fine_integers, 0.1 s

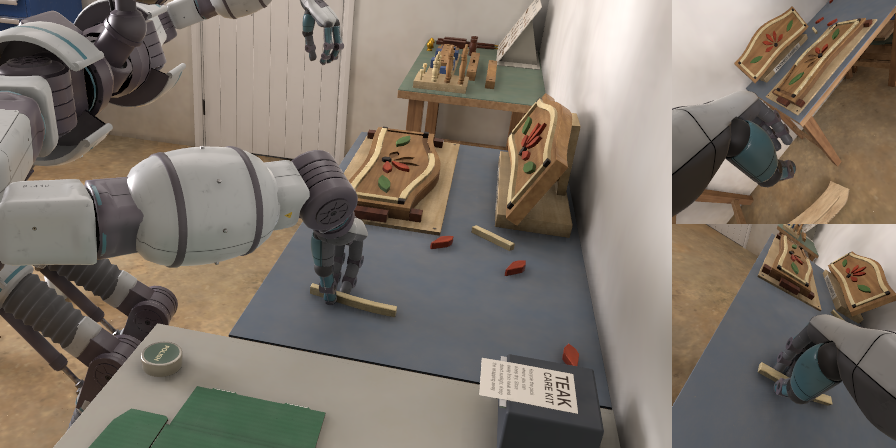R 632 -309 21, 0 0 -100, 34 94 0, 9, tips 21 43 154, 34 72 155, 9 72 155. L 453 681 176, 0 0 -100, -86 51 0, 26, tips 22 -35 153, 34 -81 155, 9 -82 154. Camera 721 -1272 609, -9 89 -44, 99 13 6
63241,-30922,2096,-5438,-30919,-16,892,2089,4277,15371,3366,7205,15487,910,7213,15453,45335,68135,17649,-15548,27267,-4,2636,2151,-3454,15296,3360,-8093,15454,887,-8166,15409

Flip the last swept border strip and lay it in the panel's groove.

63251,-30904,2089,-5434,-30919,-65,0,2194,5244,15065,3289,6672,15391,902,6708,15260,45370,68144,17636,-15549,27269,-3,2645,2149,-3429,15305,3359,-8141,15457,885,-8179,15471
